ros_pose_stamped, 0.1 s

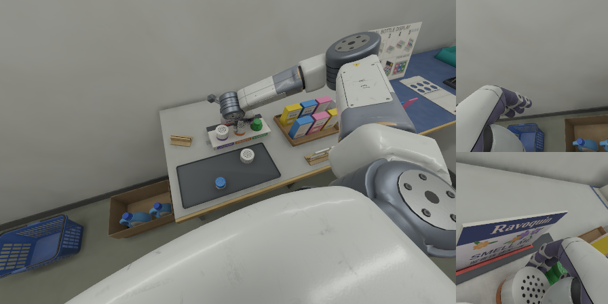R 533 -300 70, 0 0 -100, 47 -88 0, 53, tips 16 13 124, 24 80 125, 6 81 125, -10 40 63, -21 39 57. L 420 305 451, 0 0 -100, -93 -36 0, 96, tips 15 12 123, 21 -106 124, 4 -106 125, -13 -107 122, -28 -104 102. Base. Head -26 57. Camera 112 -31 605, 49 -24 -84, -44 -90 0
right_pose: {position: {x: 0.5328, y: -0.3003, z: 0.0699}, orientation: {x: -0.970, y: -0.243, z: 0.000, w: 0.001}}
right_gripper: {position: 0.0529}
right_thumb: {thumb_x: 0.0159, thumb_y: 0.0125, thumb_z: 0.1245}
right_index: {index_x: 0.0240, index_y: 0.0802, index_z: 0.1251}
right_middle: {middle_x: 0.0062, middle_y: 0.0807, middle_z: 0.1253}
right_ring: {ring_x: -0.0097, ring_y: 0.0403, ring_z: 0.0634}
right_little: {little_x: -0.0209, little_y: 0.0388, little_z: 0.0572}
left_pose: {position: {x: 0.4197, y: 0.3054, z: 0.4509}, orientation: {x: -0.825, y: 0.565, z: 0.002, w: 0.001}}
left_gripper: {position: 0.0960}
left_thumb: {thumb_x: 0.0150, thumb_y: 0.0120, thumb_z: 0.1231}
left_index: {index_x: 0.0211, index_y: -0.1057, index_z: 0.1242}
left_middle: {middle_x: 0.0040, middle_y: -0.1062, middle_z: 0.1253}
left_ring: {ring_x: -0.0126, ring_y: -0.1069, ring_z: 0.1215}
left_little: {little_x: -0.0282, little_y: -0.1044, little_z: 0.1022}
base: {forward: 0.0000, left: 0.0000, turn_left: 0.000}
head: {pan: -0.455, tilt: 0.995}

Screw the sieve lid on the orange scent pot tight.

right_pose: {position: {x: 0.5330, y: -0.3007, z: 0.0701}, orientation: {x: -1.000, y: -0.024, z: 0.001, w: -0.001}}
right_gripper: {position: 0.0379}
right_thumb: {thumb_x: 0.0166, thumb_y: 0.0293, thumb_z: 0.1227}
right_index: {index_x: 0.0231, index_y: 0.0703, index_z: 0.1243}
right_middle: {middle_x: 0.0065, middle_y: 0.0698, middle_z: 0.1234}
right_ring: {ring_x: -0.0097, ring_y: 0.0403, ring_z: 0.0604}
right_little: {little_x: -0.0202, little_y: 0.0397, little_z: 0.0552}
left_pose: {position: {x: 0.4201, y: 0.3056, z: 0.4507}, orientation: {x: -0.825, y: 0.565, z: 0.002, w: 0.001}}
base: {forward: -0.0001, left: -0.0002, turn_left: 0.000}
